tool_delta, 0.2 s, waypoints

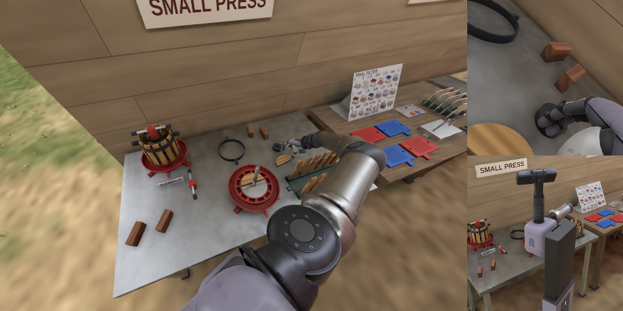R 287 652 522, -18 98 -13, -46 3 89, 57, tips 13 5 105, 20 74 106, 5 74 105, -8 34 55. Base. Head -40 52. Camera 710, 0 79 61, 100 0 0

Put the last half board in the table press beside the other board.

R494503526501499499501t500500500i500500500m500500499r500500499 B500500500
